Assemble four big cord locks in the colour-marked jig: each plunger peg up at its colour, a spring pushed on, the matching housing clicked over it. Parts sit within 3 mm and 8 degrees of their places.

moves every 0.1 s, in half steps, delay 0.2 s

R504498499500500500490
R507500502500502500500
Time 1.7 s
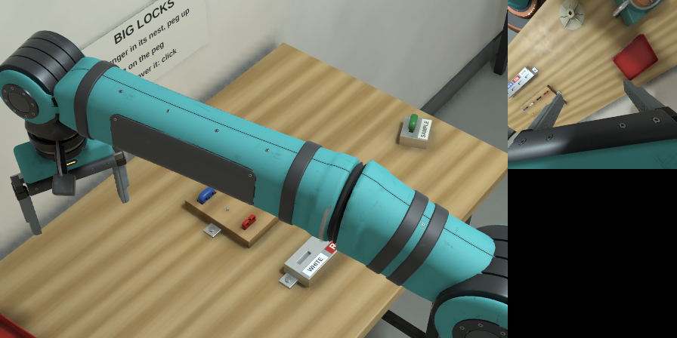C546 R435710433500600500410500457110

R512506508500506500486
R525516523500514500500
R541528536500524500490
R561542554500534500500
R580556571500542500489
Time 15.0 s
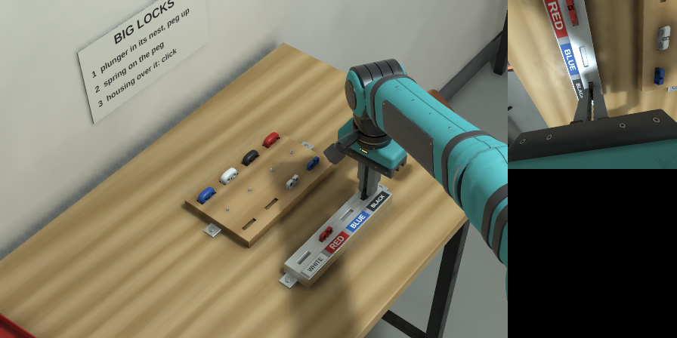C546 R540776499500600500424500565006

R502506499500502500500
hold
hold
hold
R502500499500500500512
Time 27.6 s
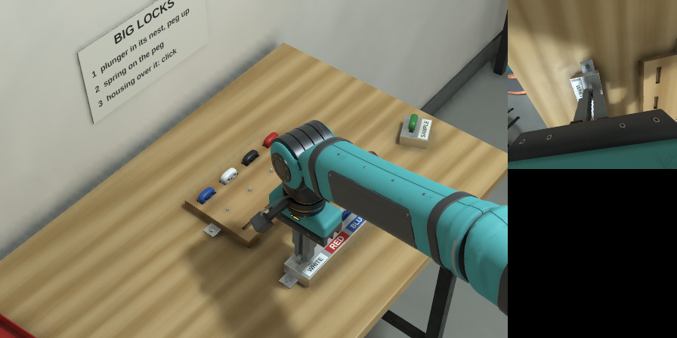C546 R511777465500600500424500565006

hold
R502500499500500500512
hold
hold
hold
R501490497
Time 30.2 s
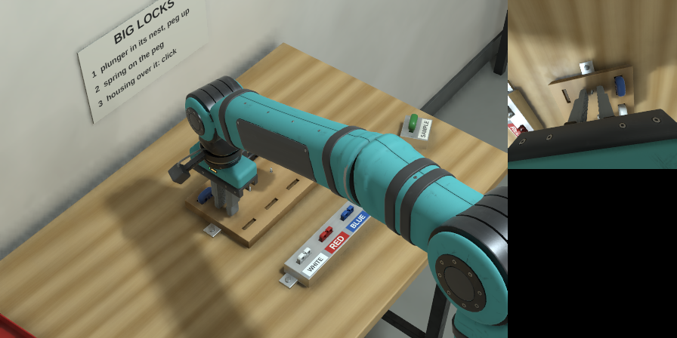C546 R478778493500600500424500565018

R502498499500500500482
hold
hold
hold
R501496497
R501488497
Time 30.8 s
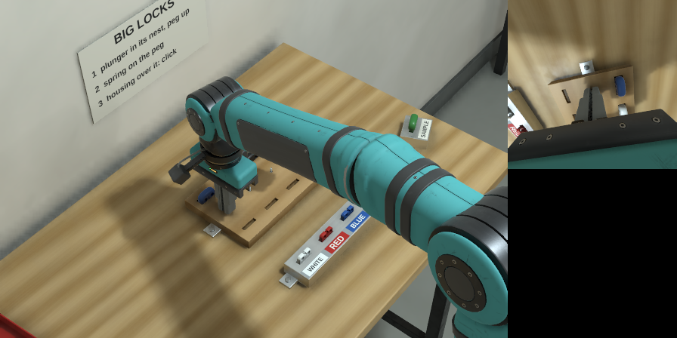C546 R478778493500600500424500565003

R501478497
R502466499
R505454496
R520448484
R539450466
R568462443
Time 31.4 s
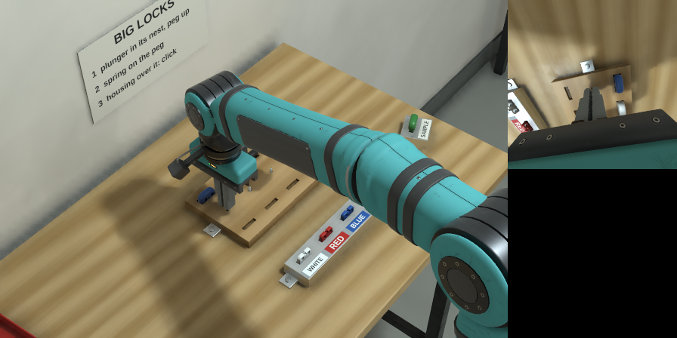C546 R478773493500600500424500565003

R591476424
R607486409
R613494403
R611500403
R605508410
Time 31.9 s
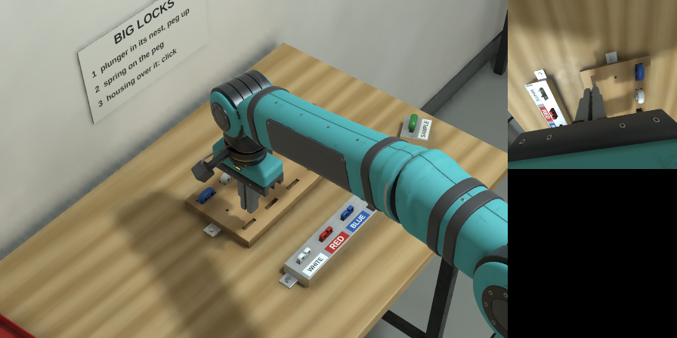C546 R493767480500600501424499565003

R582516429
R557520451
R531518474
hold
hold
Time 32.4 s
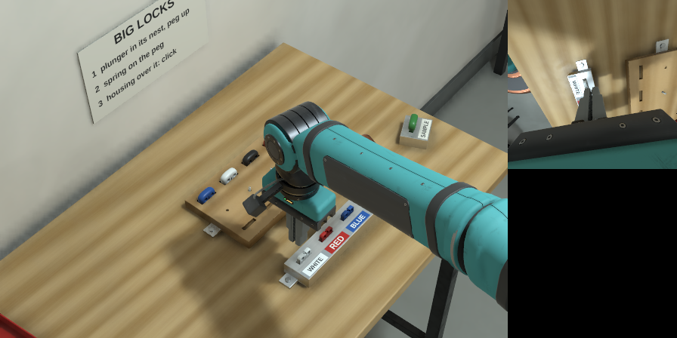C546 R510770466500600501424499565003

hold
hold
hold
R501502497
R501504497
R501506497
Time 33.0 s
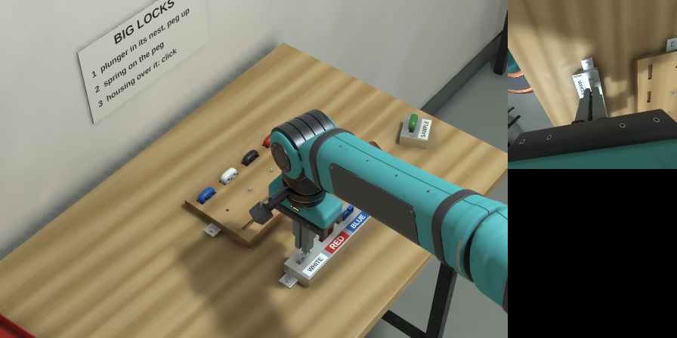C546 R511771465500600500424500565003

R502506499
R502506499
R500506500
hold
R499502498
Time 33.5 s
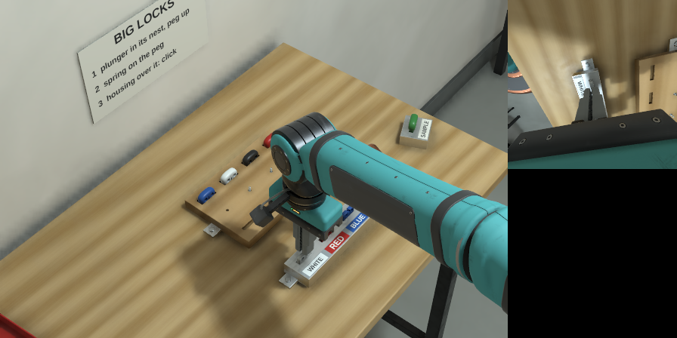C546 R511772465500600500424500565003

hold
hold
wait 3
R502502499
R502506499
R502510499
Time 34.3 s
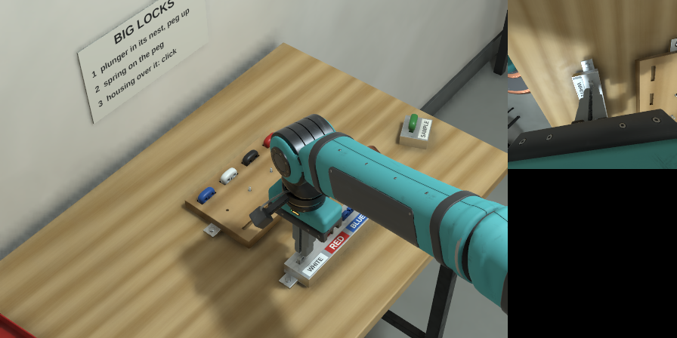C546 R511773465500600500424500565003

R501508497
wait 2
R501502497
R501498497
R501494497
R501490497
hold
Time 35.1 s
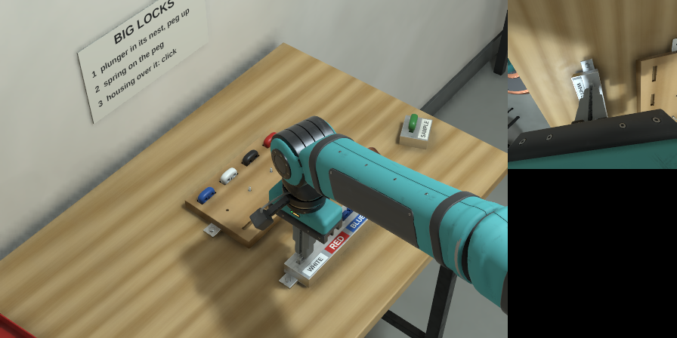C546 R511774465500600500424500565003

hold
hold
R500496500
hold
hold
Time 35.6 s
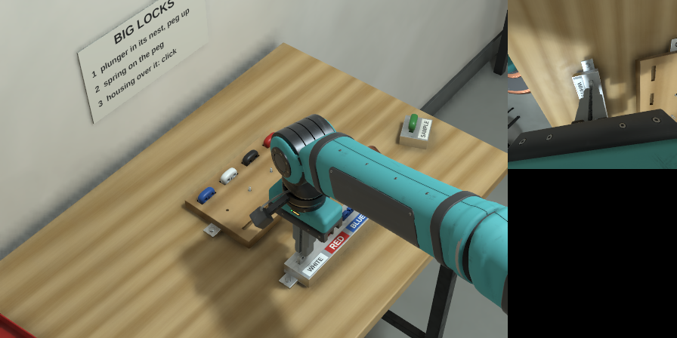C546 R511773465500600500424500565003

hold
R501500497
R501504497
R501506497
R501504497500500500513
R502502499
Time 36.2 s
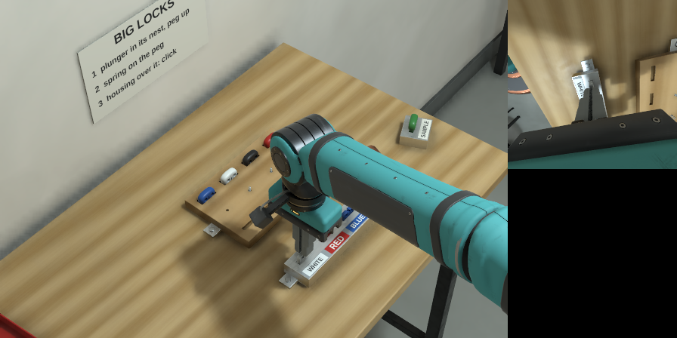C546 R511773465500600500424500565003

hold
hold
R499496498
R499484498
R500472500
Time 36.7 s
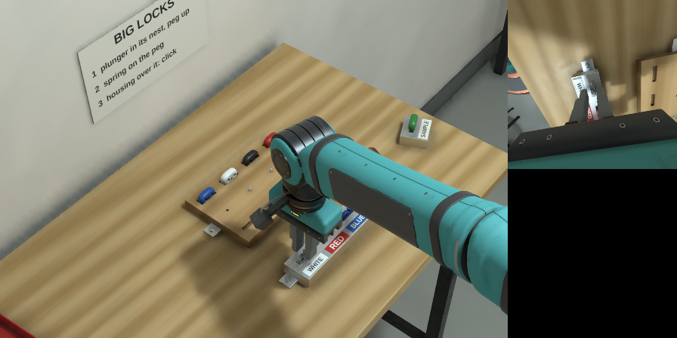C546 R511774465500600500424500565016

R496462508
R490460519
R474470546
R458480571
R446490595
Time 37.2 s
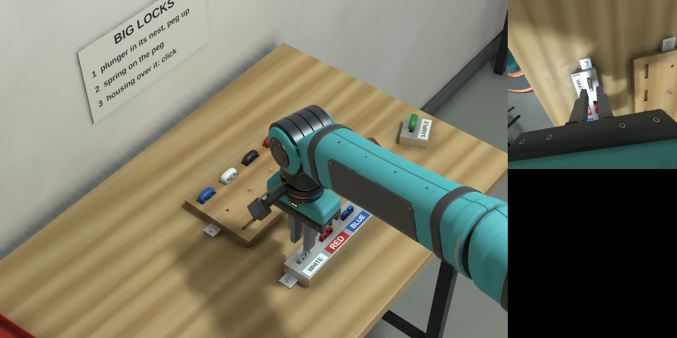C546 R509768468500600500424500565016

R438494608
R435496613
R434500614
R435508612
R439518606
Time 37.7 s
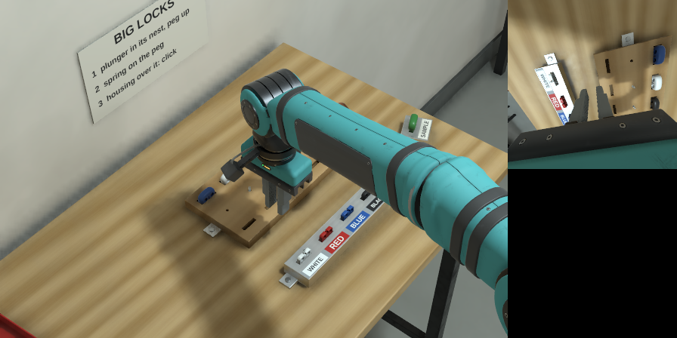C546 R497767488500600500424500565016

R452534584
R468546559
R484546532
R494538513
R499528503
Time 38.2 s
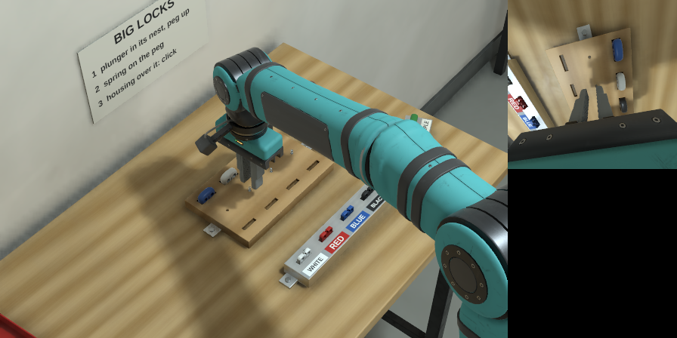C546 R488773503500600500424500565016

R500518500
R500510500
hold
hold
hold
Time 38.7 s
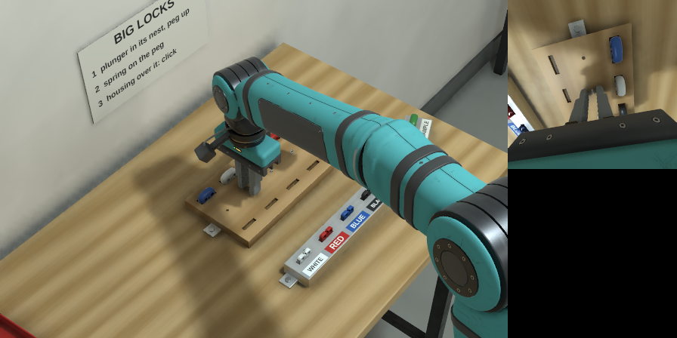C546 R488778504500600500424500565016

hold
R501498497500500500484
hold
hold
hold
R502492499
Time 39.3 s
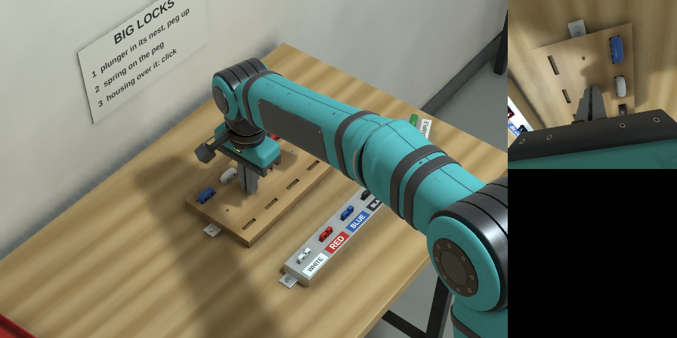C546 R488778504500600500424500565003

R502484499
R502472499
R502460499
R512452491
R528448477
R554454455
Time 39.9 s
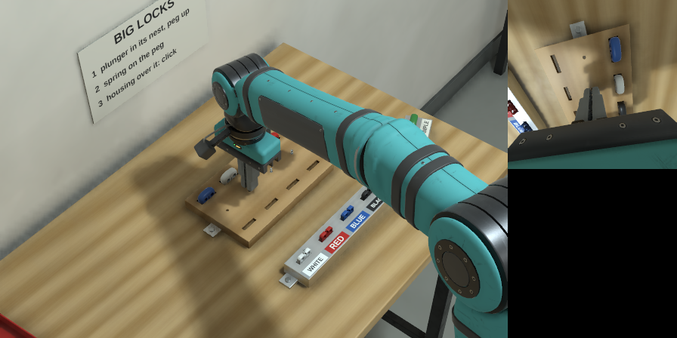C546 R488774504500600500424500565003

R579468432
R600480414
R611492403
R613498403
R610504406
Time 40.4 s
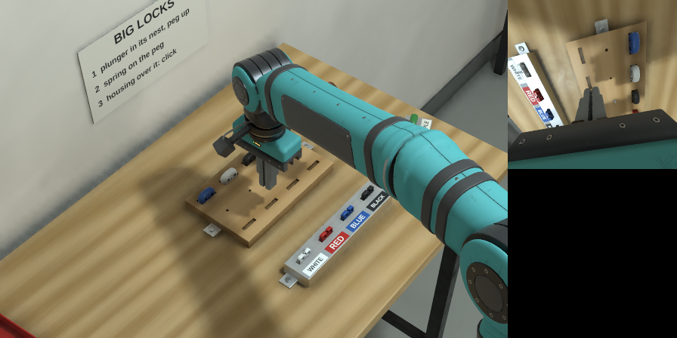C546 R501767494500600500424500565003

R594510418
R570518440
R544520462
hold
hold
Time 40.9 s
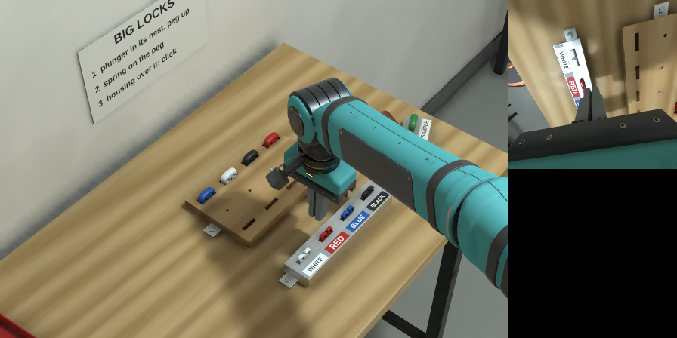C546 R519769478500600500424499565003

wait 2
R501498497
hold
R501500497
R499504498
R499506498
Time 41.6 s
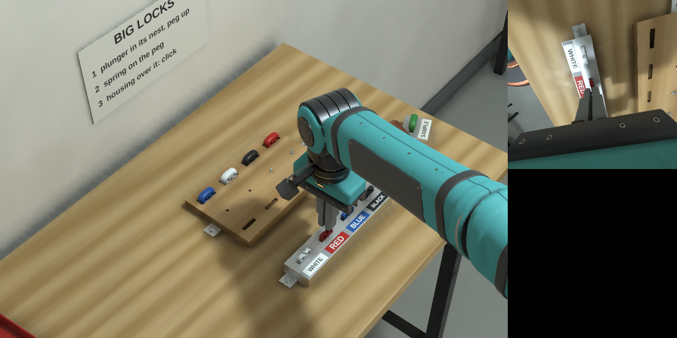C546 R521771477500600500424500565003

R499508498
R501506497
R502506499
R502504499
hold
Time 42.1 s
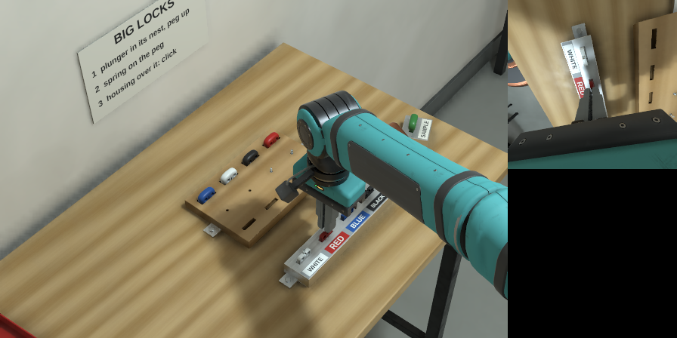C546 R521772476500600500424500565003

hold
R499498498
R500494500
R500492500
hold
R501496497
R501502497
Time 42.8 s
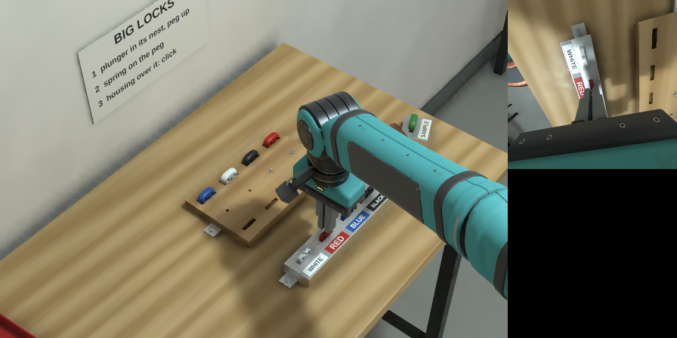C546 R521772477500600500424500565003

R501504497
R501506497
hold
hold
hold
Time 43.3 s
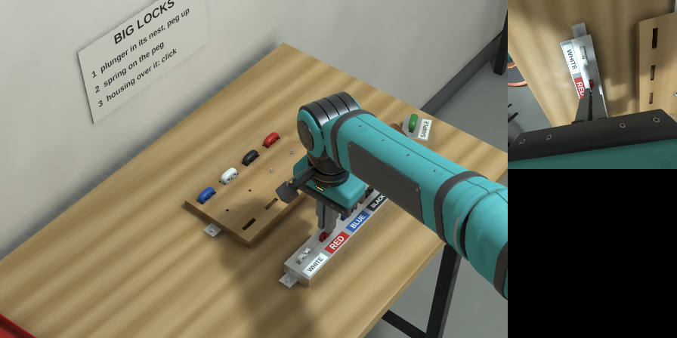C546 R521772477500600500424500565003

R500498500
R500494500
R500492500
hold
R501496497
R501502497
R501504497
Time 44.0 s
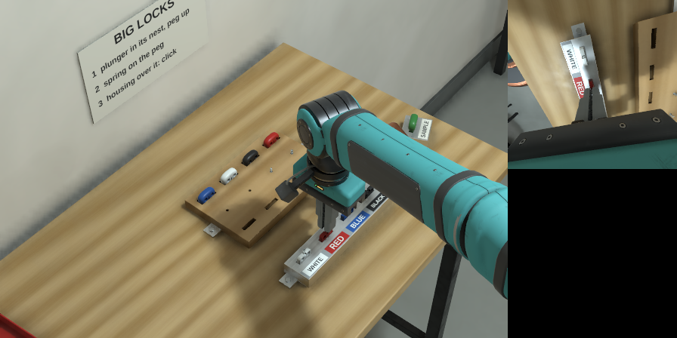C546 R521772477500600500424500565003

R501506497
hold
hold
hold
R500498500
R500494500
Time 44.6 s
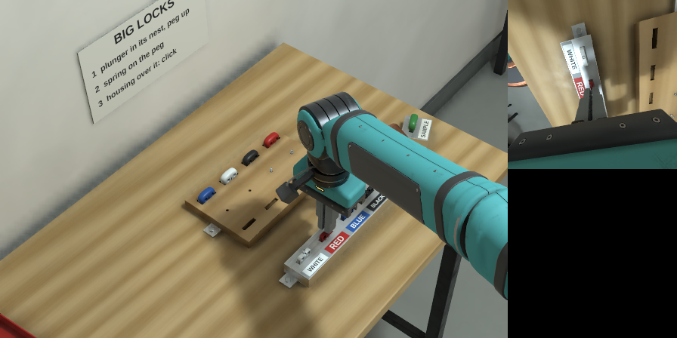C546 R521772477500600500424500565003

R500492500
hold
R501496497
R501502497
R501504497
R501506497
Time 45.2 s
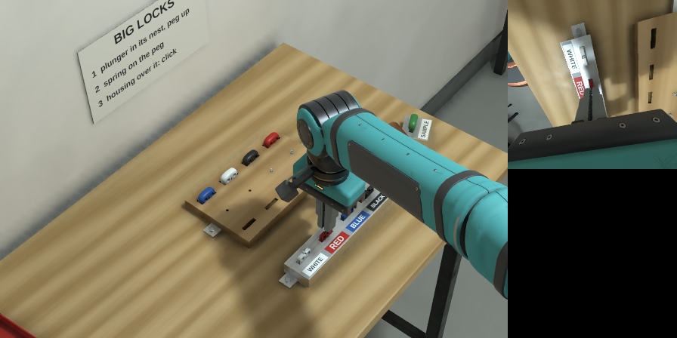C546 R521772477500600500424500565003

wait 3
R502498499
R502494499
R502492499
hold
R499496498
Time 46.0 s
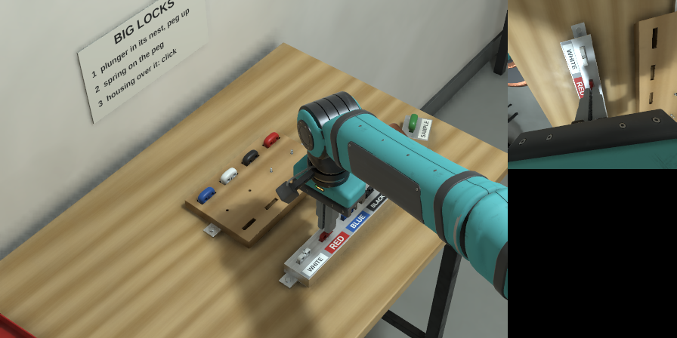C546 R521772477500600500424500565003

R499502498
R499504498
R501506497
hold
R502502499
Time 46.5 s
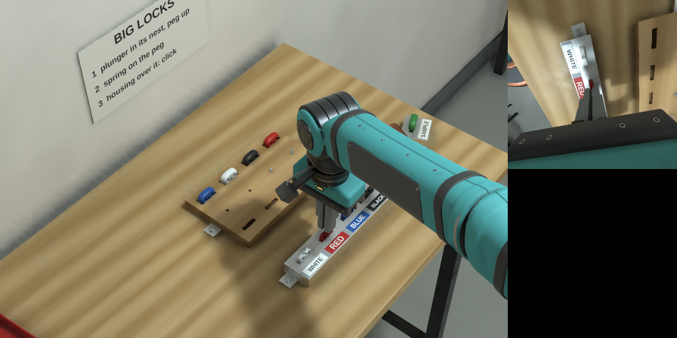C546 R521772477500600500424500565003

hold
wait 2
R502498499
R502494499
R502492499
hold
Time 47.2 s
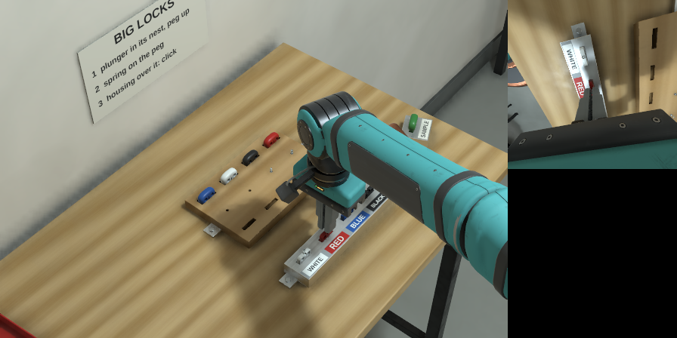C546 R521772477500600500424500565003

R499496498
R499502498
R499504498
R501506497
hold
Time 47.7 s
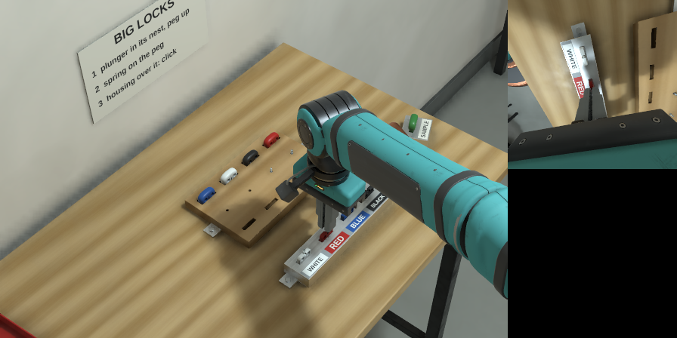C546 R521772477500600500424500565003

hold
hold
R501498497
R499494496
R499492496
hold
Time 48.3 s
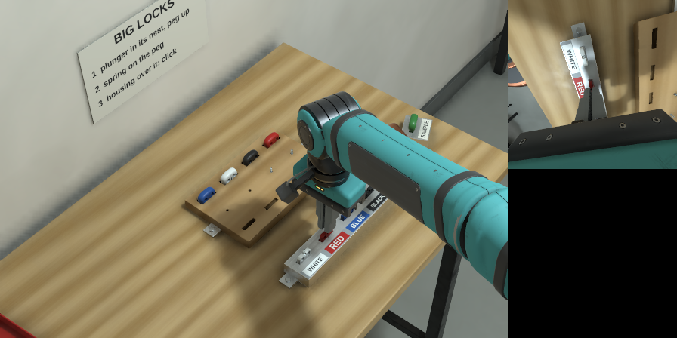C546 R521772477500600500424500565003

R501496497
R502502499
R502504499
R502506499
hold
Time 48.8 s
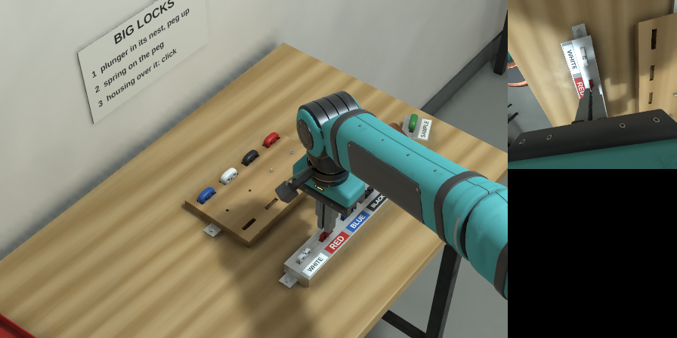C546 R520772477500600500424500565003

hold
hold
R499498498
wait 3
R501502497
R501506497
R501510497
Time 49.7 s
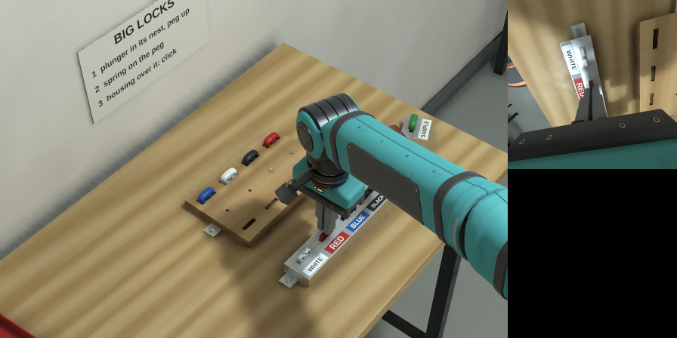C546 R520773476500600500424500565003

R502508499
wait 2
R502502499
R502498499
R502494499
R501490497
R499490498
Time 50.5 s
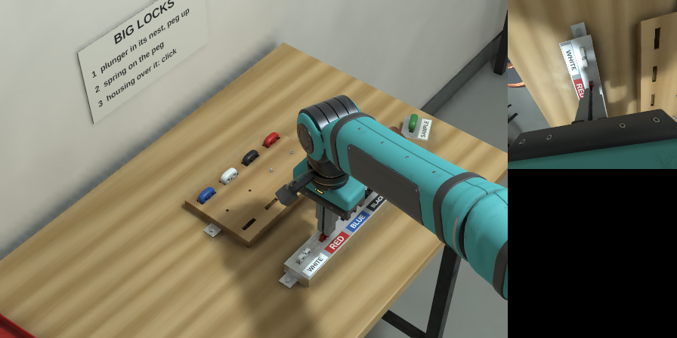C546 R520774476500600500424500565003

hold
hold
hold
R501500497
R501502497
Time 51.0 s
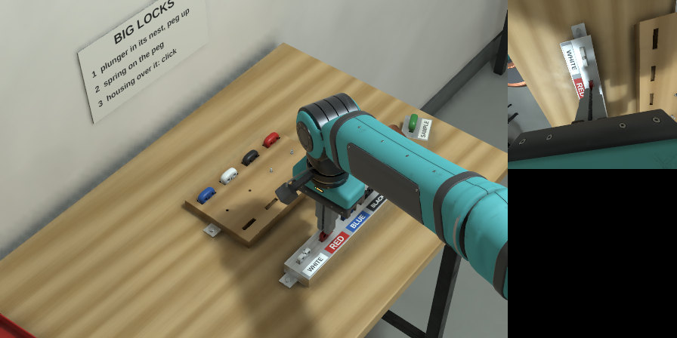C546 R520773476500600500424500565003

R501504497
R501504497500500500513
hold
hold
hold
R500496500
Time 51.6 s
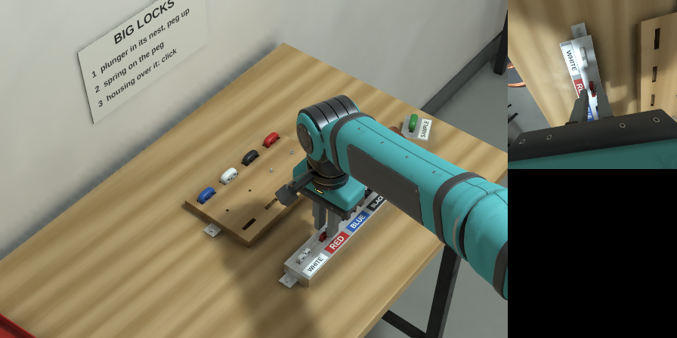C546 R520774476500600500424500565016

R500484500
R500472500
R496462508
R488460519
R474470546
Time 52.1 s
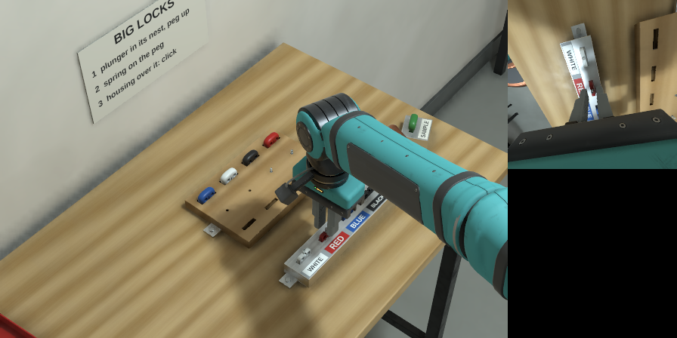C546 R520772477500600500424500565016

R458480571
R446490595
R439494606
R435496613
R434500614
